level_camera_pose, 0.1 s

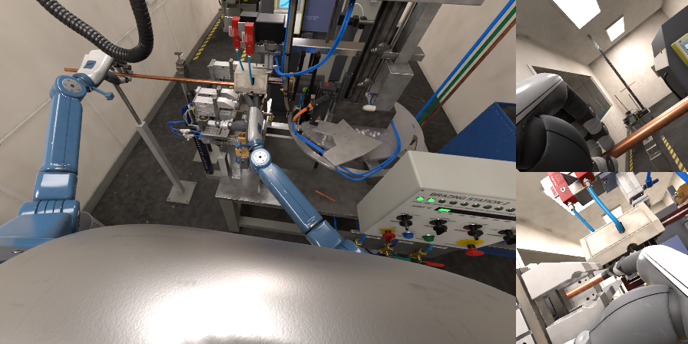R -115 565 702, -74 15 65, 52 -48 71, 136, tips 86 -28 159, 32 171 167, 5 213 150, -14 54 83, -30 53 77. L -569 497 858, 10 71 70, -12 71 -70, 8, tips 21 -52 176, 28 -81 178, 5 -81 177, -17 -78 172, -40 -79 155. Camera 1602, 0 82 57, 100 0 0
R471641426426515565552452571136t500500500i500500500m500500500r500500500l500500500 L358624464510571570488571430008t500500500i500500500m500500500r500500500l500500500

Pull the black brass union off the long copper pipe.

R471642426425515565552453571136i496506496m507489510r500499500l501500500 L358624465511571570488571430000t503468487i500524489m501508497r500502499
